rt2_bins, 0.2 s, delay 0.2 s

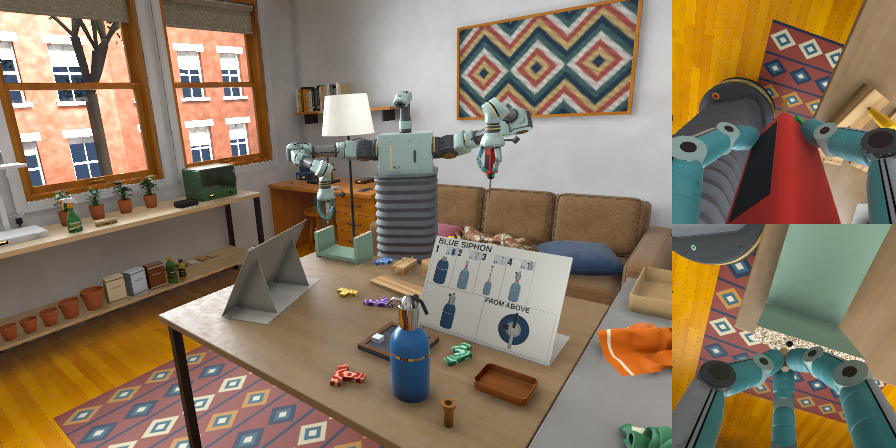R 297 -369 182, 0 0 -100, 82 -57 0, 3, tips 0 -9 147, 9 5 147, -8 4 146. L 423 388 419, 0 1 -100, 94 34 0, 38, tips 0 24 144, 18 -21 144, -30 -3 144. Base. Camera 2322 215 705, -93 -25 -26, -24 97 -7

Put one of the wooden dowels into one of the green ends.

0 128 128 128 128 128 128 255 128 128 128 128 128 128 128 128 128 128 128 128 128 128 128 214 128 128 128 128 128 128 128 128 128 128 128 128
